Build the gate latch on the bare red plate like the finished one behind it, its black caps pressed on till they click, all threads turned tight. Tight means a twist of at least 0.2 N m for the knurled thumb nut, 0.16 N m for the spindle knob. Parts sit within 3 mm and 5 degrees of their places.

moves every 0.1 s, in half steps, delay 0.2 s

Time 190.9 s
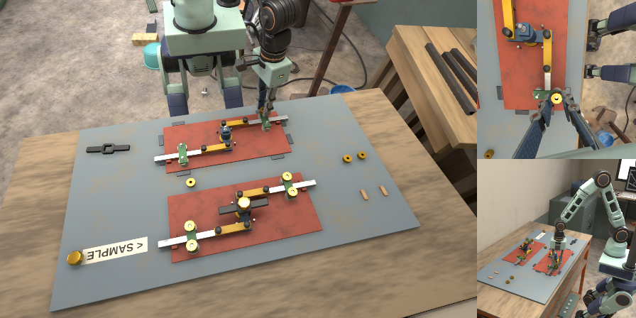C558 R523636381500600499472501596023e491495422

R500502500500620500500
R500502498500622500500
R500504498500616500500e543508529
R500502498500602500500e553512538
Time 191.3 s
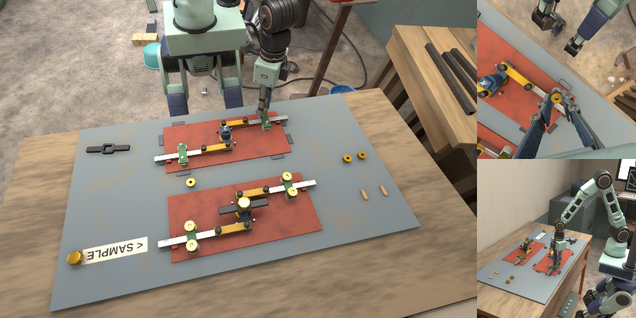C558 R523636381501600499558500582023e496495426

R500502498500582502500e559516541
R500504500500574502500e579528553
R500502498500552502500e571530552
R500502498500522502500
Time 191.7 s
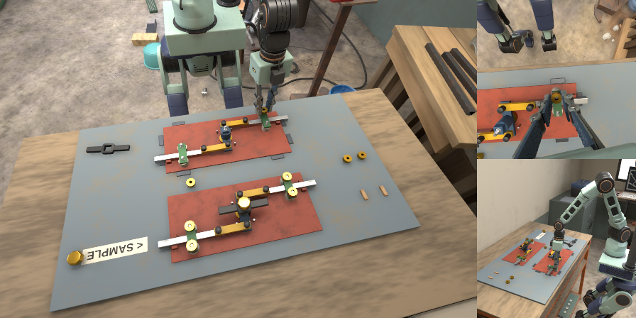C558 R523636381501600500596499528023e509499435

hold
hold
R500502498498462500510e509504506
R500502498498424500507
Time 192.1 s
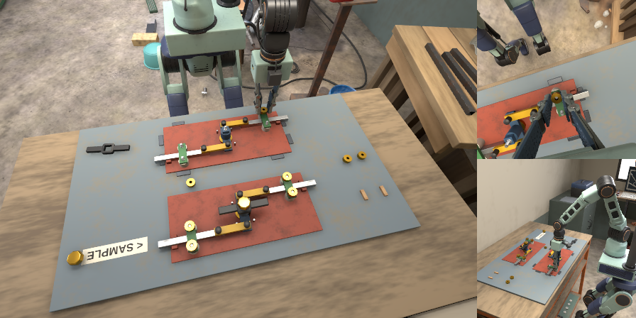C558 R523636381500600500598500518023e513501439

R500502498500400500500
R498500498500386500500
R500500500500380500500
R500500502500382500500
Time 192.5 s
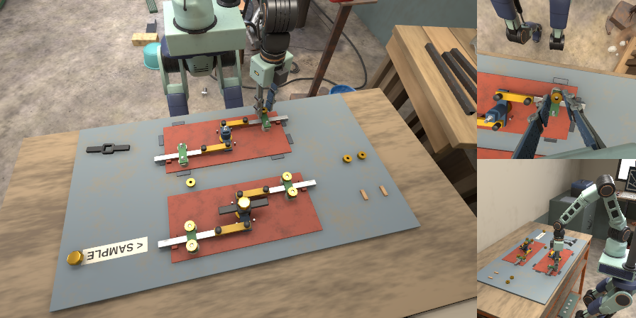C558 R523637380501600500564500577030e510499436

R500500500500380500500
R500500500500378500500
R500500500500378500500
R500500500500380500500
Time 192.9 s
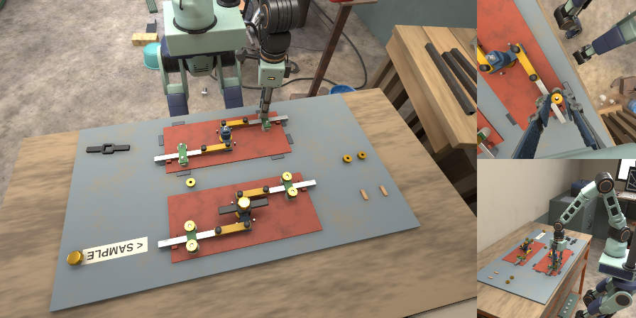C558 R523637381500600499480501598030e503497431

R500500500500382498500
R500500500500380498500
R498500500500380500500
R500500500500380500500
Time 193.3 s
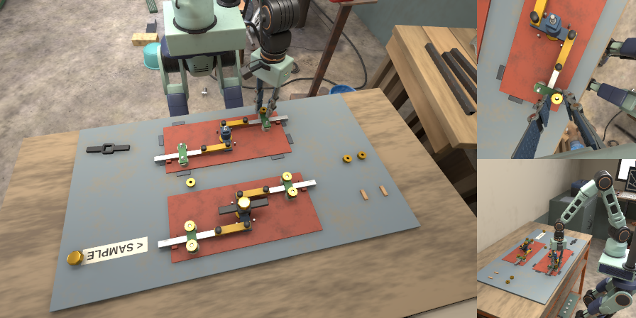C558 R523637380501600499411501546030e497496426

R500500500500382500500
R500500500500380500500
R500500500500378500500
R500500500500380500500
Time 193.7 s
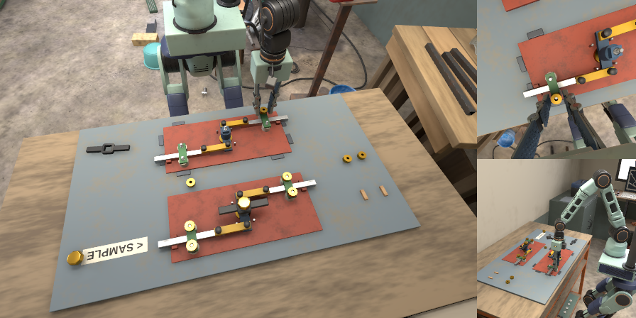C558 R523637380501600499409500458030e492495422

R502500500500380500500
R500500500500382500500
R500500500500382500500
R500500500500382500500
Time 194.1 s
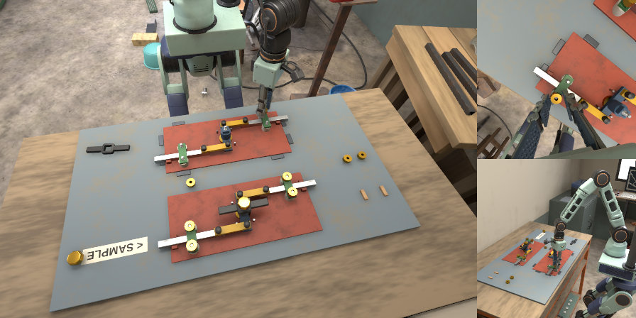C558 R523637380501600499477499403030e487495418

R500500500500380500500
R500500502500380500500
R500502502500380500500e479506481
R500502500500380500500
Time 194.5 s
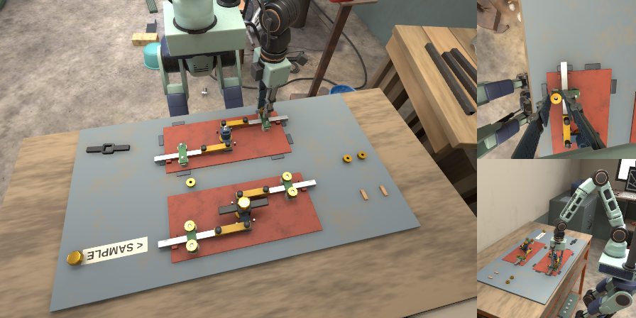C558 R523637380501600499561499421030e481496413

R500500500500382500500
R500500500500382500500
R500500502500380500500
R500500500500380500500
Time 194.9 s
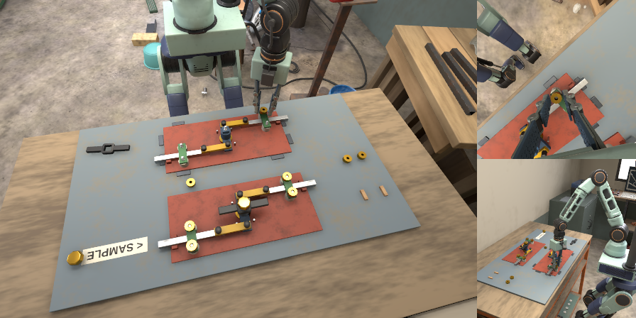C558 R523637381500600499600500499030e476498409

R498500500502380500500
R500500498500388500500
R500500500500430500500
R500500502500476500500
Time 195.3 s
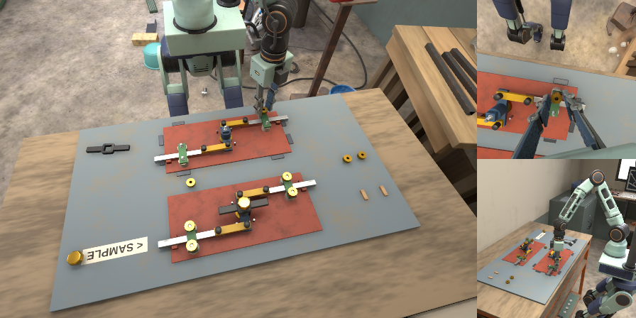C558 R523637380500600499565500576030e469501403

hold
hold
R500500500500536500483
R500500500500574500500
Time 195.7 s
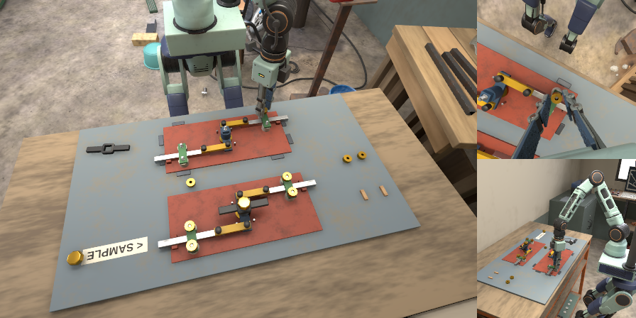C558 R523637381500600499556501583030e468502402

R502500500500600500500
R500500500500614500500
R500500498500620500500
R500500498500620500500
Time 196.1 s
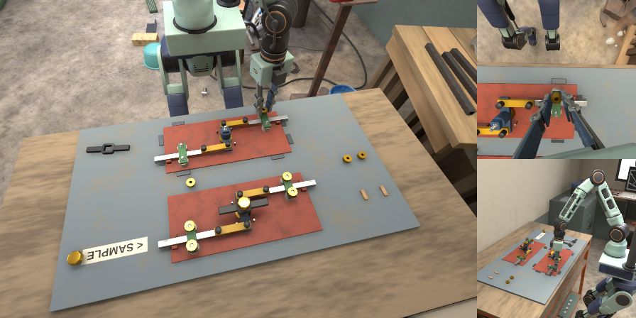C558 R523637381500600500596500528024e473499406

R500500498500618500500
R500500498500620500500
R500500498500622502500
R500500498500620502500
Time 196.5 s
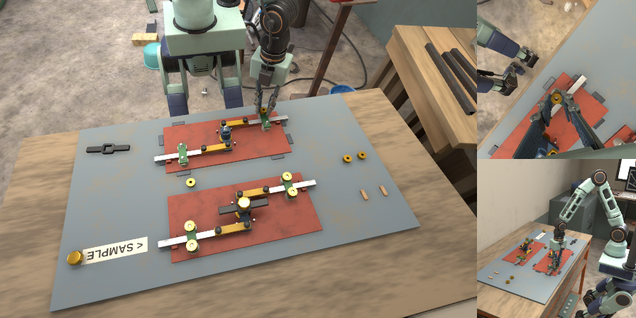C558 R523637381501600500575499433023e479497411

R500500498500620502500
R500500498500622502500
R498500498500620502500
R498500498500620500500
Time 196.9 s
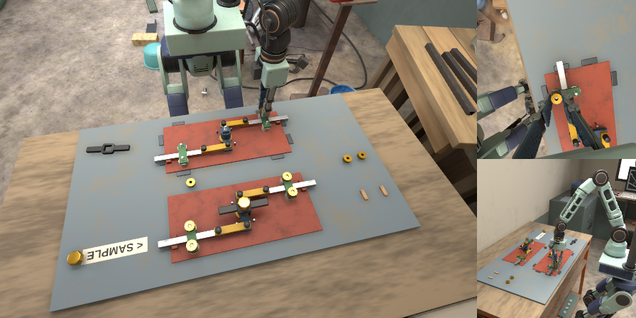C558 R523637381501600500505500400023e485496416

R498500498500620500500
R498500498500620502500
R498500500500618502500
R498500500500620500500
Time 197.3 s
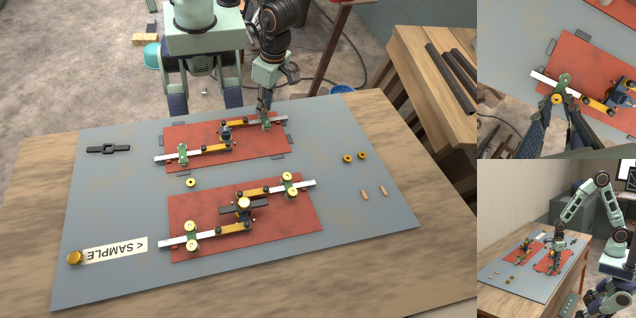C558 R523637381501600500426500433023e490496420

R498500500500620500500
R498500500500622502500
R500500500500620502500
R500500500500620502500
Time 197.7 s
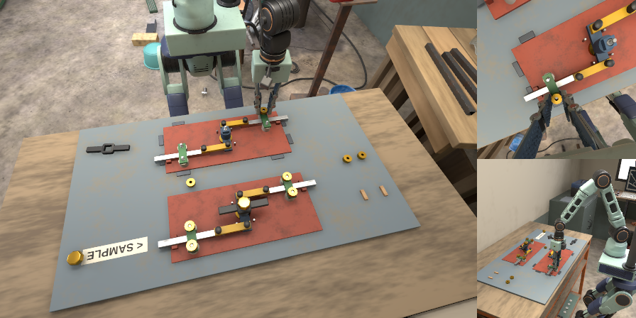C558 R523637381501600500401501517023e495496424

R500500500500620502500
R500500500500620500500
R500500498500620500500
R500500498500620500500
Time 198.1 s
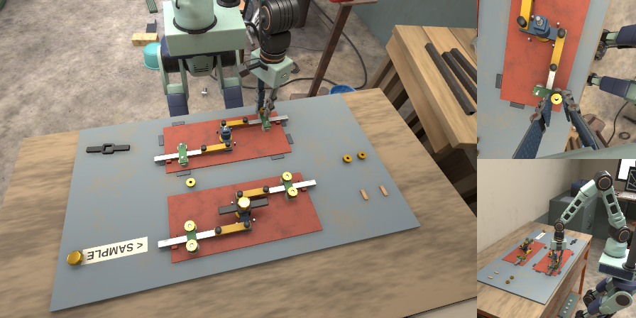C558 R523637381501600499452501587023e500496428

R500500498500622500500
R500500498500622500500
R500500498500620500500
R500500498500620500500
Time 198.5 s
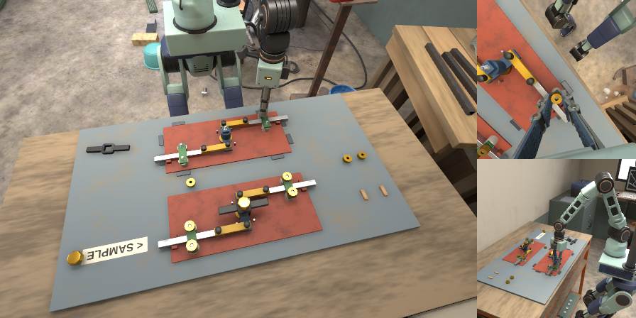C558 R523637381501600499539500592023e506498433

R500500498500620500500e544520532
R500500498500612500500e560532543
R501500496500572500500
hold
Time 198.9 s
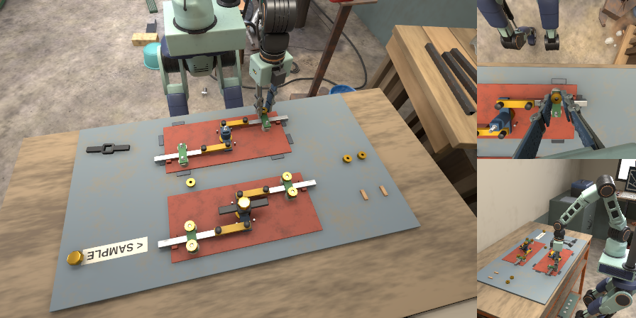C558 R523637381501600500595499530023e516502440

hold
hold
R501498496498464500510e511506508
R501500496498426500507
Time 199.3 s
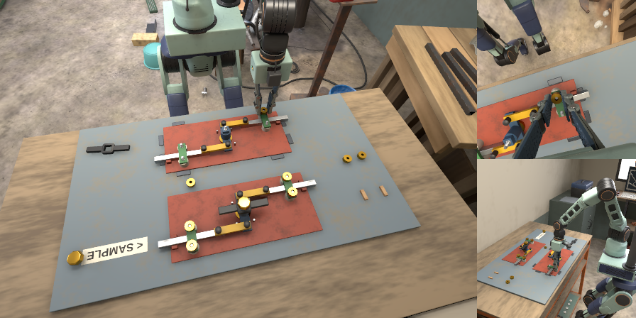C558 R523637381501600500598499518023e518503442

R500502502500398502500
R498502502500384502500
R498500500500380500500e456478468
R500498500500380500500
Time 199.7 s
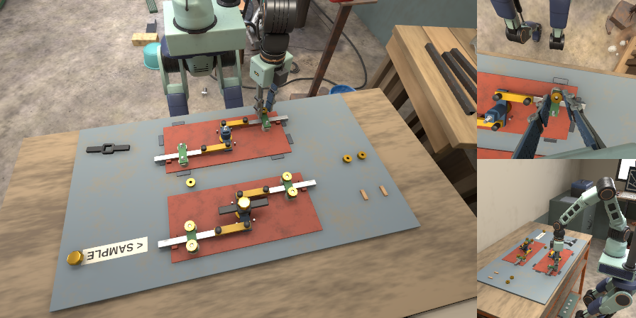C558 R523637380500600499564500577030e515501439

R500498500500382500500
R500500500500380500500
R500500500500380500500
R500500500500380500500
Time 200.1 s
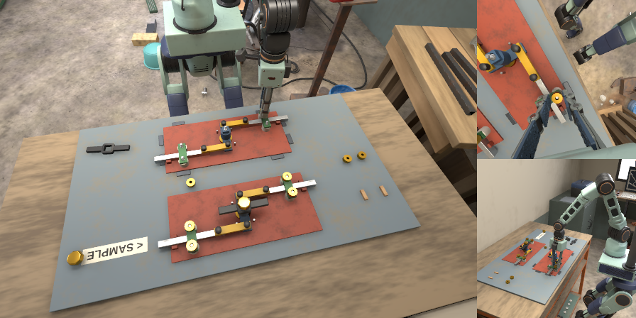C558 R523637380500600499480501598030e506498433

R500500502500382500500
R500500500500380500500
R500500500500380500500
R500500500502380500500
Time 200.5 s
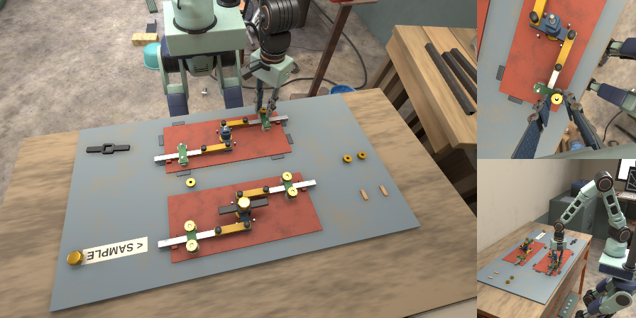C558 R523637380501600499411501545030e500496428

R500500500502380500500
R500500500500380500500
R500500500500382500500
R500500500500382500500
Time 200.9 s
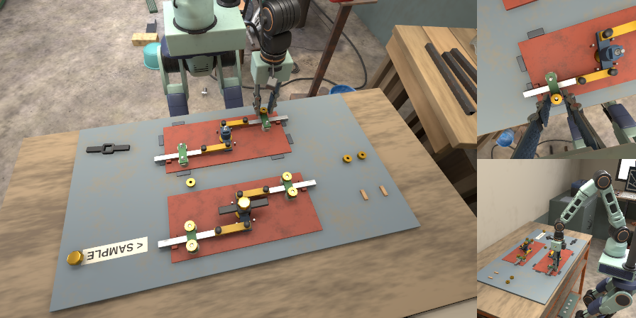C558 R523637380500600499409500458030e494496424

R500500500500378500500
R500500500500378500500
R500500500500380500500
R500500500502382500500
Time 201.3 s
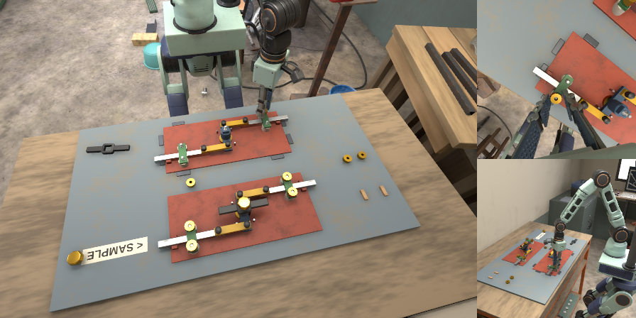C558 R523637380500600499476499403030e489496419

R500500502502382500500
R500500500500382498500e479502483
R500502502500380498500
R500502502500378500500
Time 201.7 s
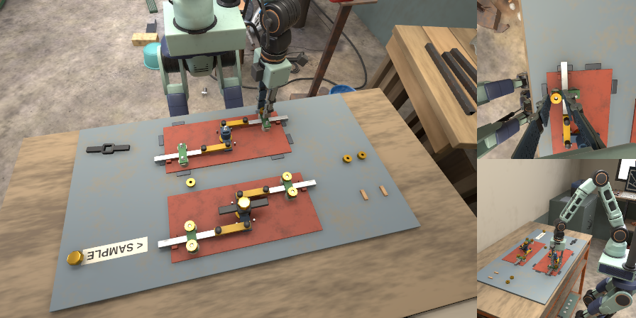C558 R523637380500600499560499420030e484496415

R500500500500380500500
R500500500500382500500
R500500500500382500500
R500500500500380500500
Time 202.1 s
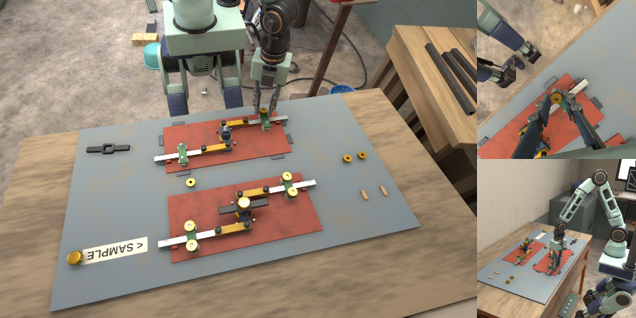C558 R523637380500600499600500498030e478497410

R500500500500380498500
R500500500500390500500
R498500500500430500500
R500500500
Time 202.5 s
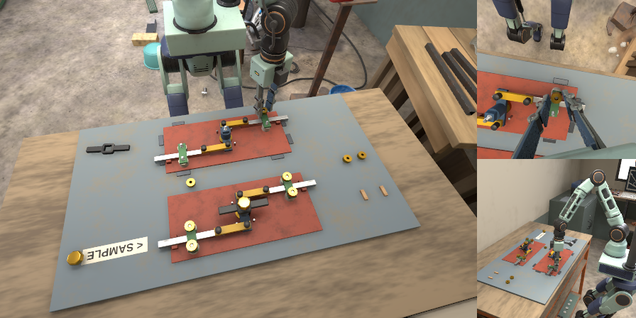C558 R523637381500600499565500576030e472500405

hold
hold
R500500500500536500483
R500500500500574500500
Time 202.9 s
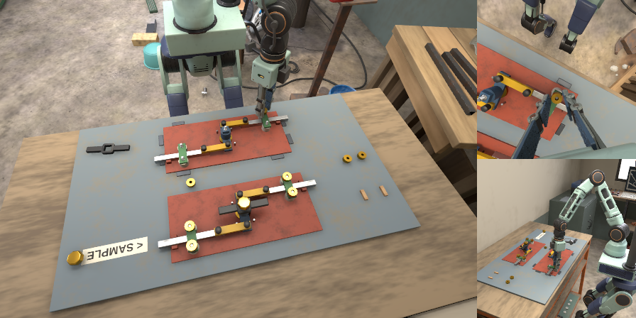C558 R523637381501600499556500583030e471500404

R502500500500600500500
R500500498500614500500
R500500498500620500500
R500500498500622500500
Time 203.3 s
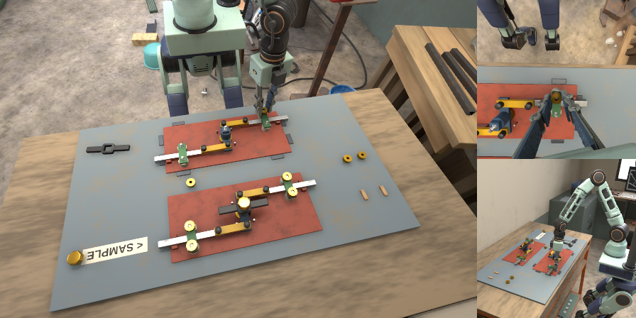C558 R523637381501600500596499529024e476498408

R500500498500620502500
R500500498500620502500
R500500498500622502500
R500500498500620502500
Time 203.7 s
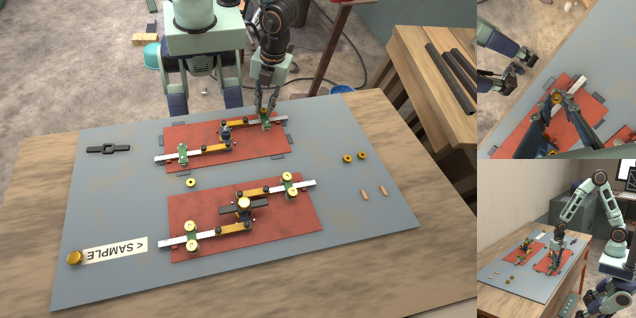C558 R523637381501600500582499442024e482496413

R500500498500620502500
R498500498500620500500
R498500498500618500500
R498500498500620500500
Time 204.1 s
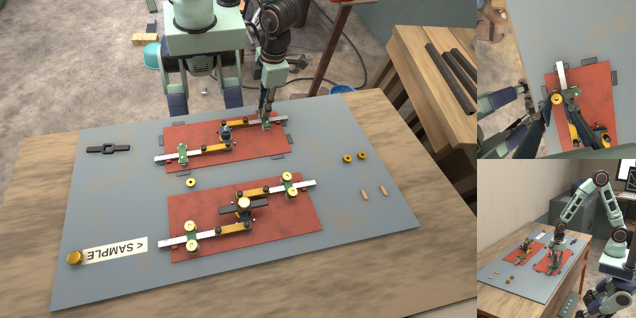C558 R523637381501600499506499400024e487496417

R498500498500622500500
R498500498502620500500
R498500498502620500500
R498500500500620500500
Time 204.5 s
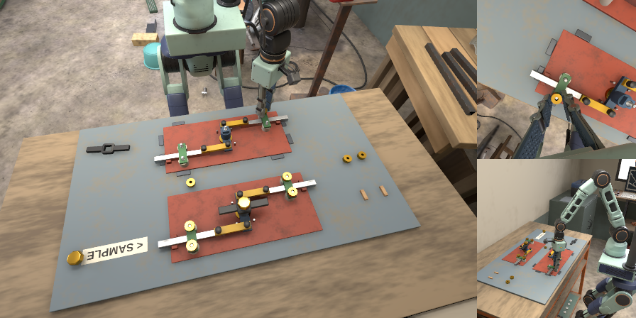C558 R523637381501600499426500433024e492496421

R498500500500620502500
R498500500500620502500
R500500500500622500500
R500500500500622502500
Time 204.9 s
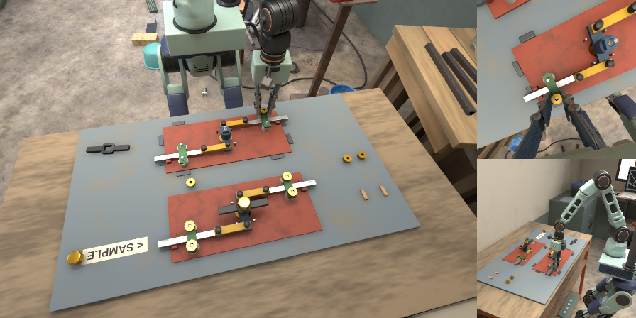C558 R523637380501600500401501516024e497496425

R500500500500620502500e533508527
R500500500500620500500
R500500498500620500500
R500500498500620500500
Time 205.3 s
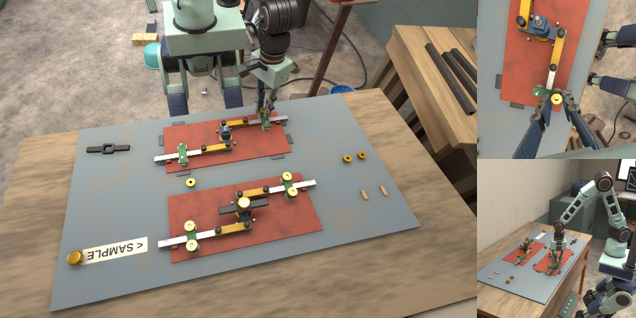C558 R523637381501600500462501593024e503497430

R500500498500620500500
R500500498500620500500
R502500498502620500500
R502500498502618500500
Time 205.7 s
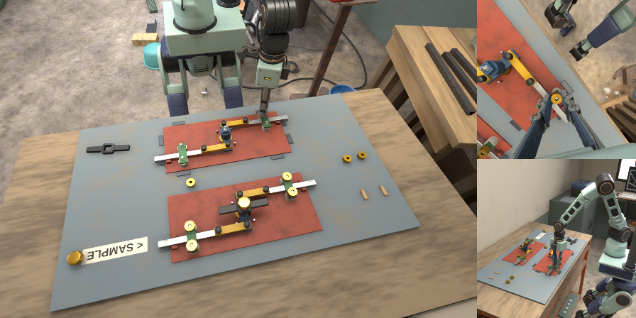C558 R523637381501600499539500592024e509499435

R501500496500620500500e544522532
R501500496500614500500
R501498496500570500500e534520523
R501498496498524500500
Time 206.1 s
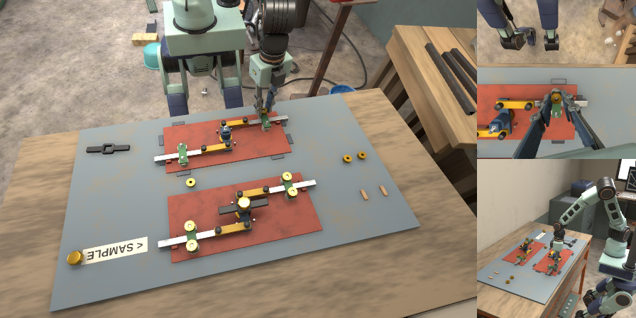C558 R523638381501600500596499529024e518504441

hold
hold
R501498496500480502510
R501498496500454502506
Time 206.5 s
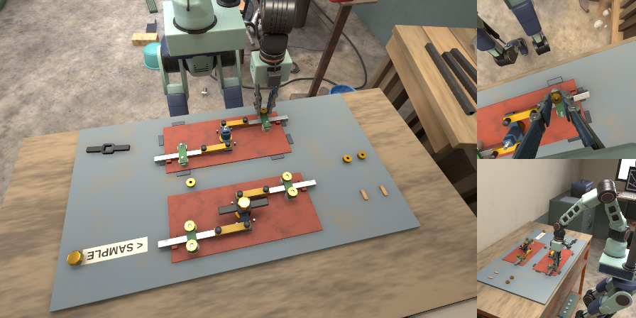C558 R523638381501600500598499519024e520505443

R500500498498420500500
R498502502500396500500
R498500502500384500500
R500500500500382500500
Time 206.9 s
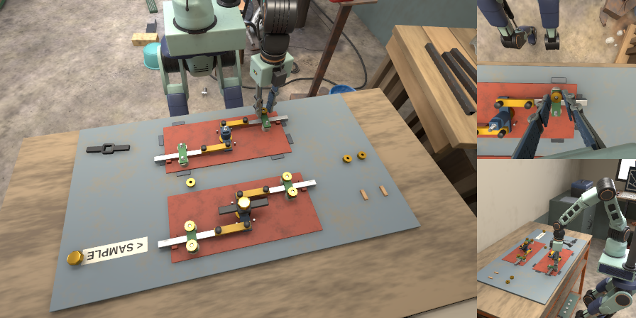C558 R523637381500600499575500566030e515502439

R500500500500382500500
R500500500500382500500
R500500500500380500500
R500500500500382500500
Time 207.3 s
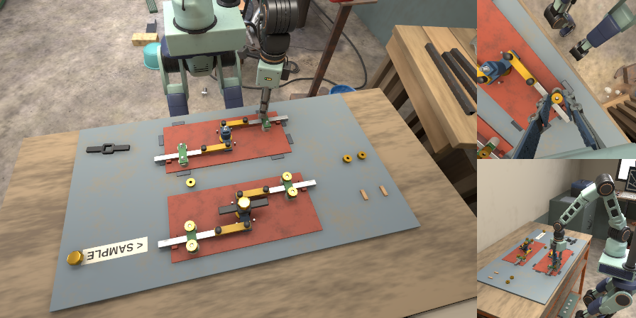C558 R523637380500600499497501600030e508499434

R500500500500382500500
R500500500500380500500
R498500500502382500500
R500500500502384500500
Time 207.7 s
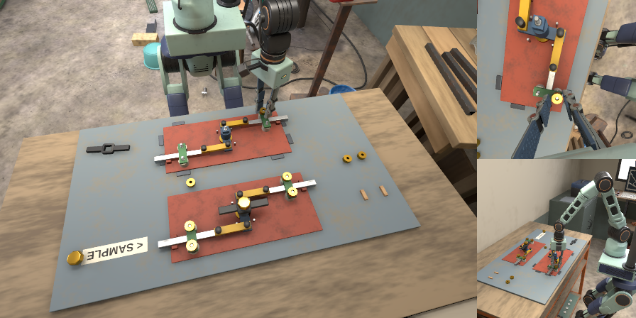C558 R523637380500600499420501560030e501497429

R500500500500382500500
R500500500500382500500
R500500500500384500500
R500500500500382498500
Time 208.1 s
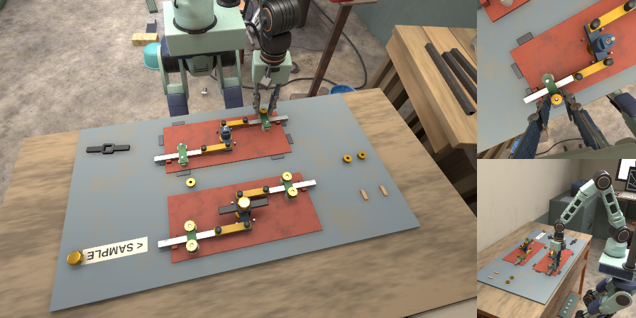C558 R523637380500600499403500476030e496496424

R500500502500382500500
R500500500500382500500
R502500500502382500500
R500500500502382500500e483502484
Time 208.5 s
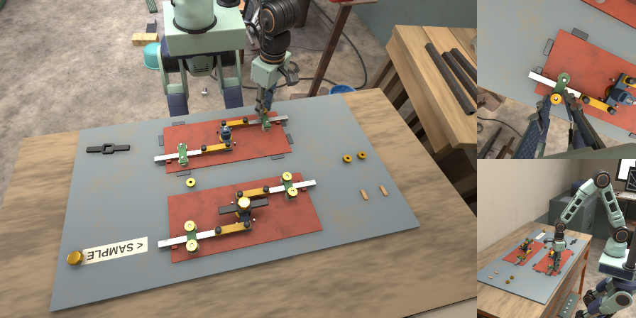C558 R523637380501600499457499410030e490496420

R500500500500382500500
R500500502500382500500
R500500500500382500500
R500500500500390498500
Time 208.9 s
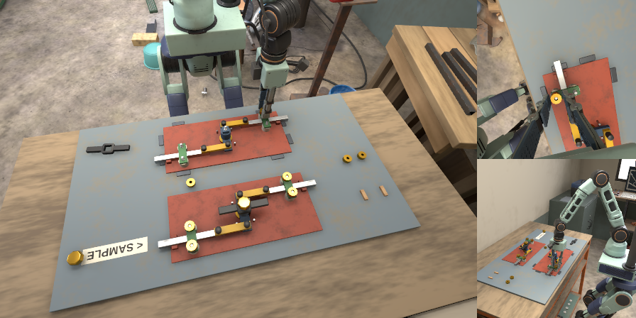C558 R523637380500600499543499410030e486496416

R500500500500430500500
R500500502500476500500
hold
hold
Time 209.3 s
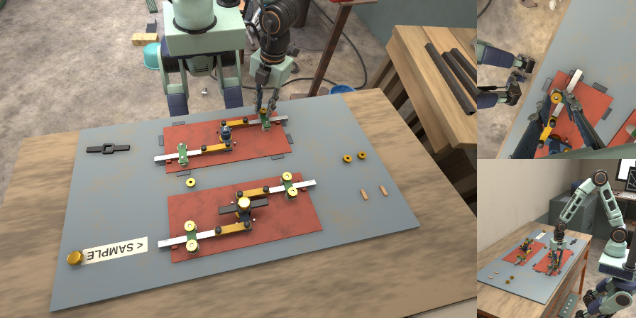C558 R523637381500600499583499444030e482497414

R498500498500500500500
hold
R500500500500512500479
R500500500500530500500
R500500500500558500500
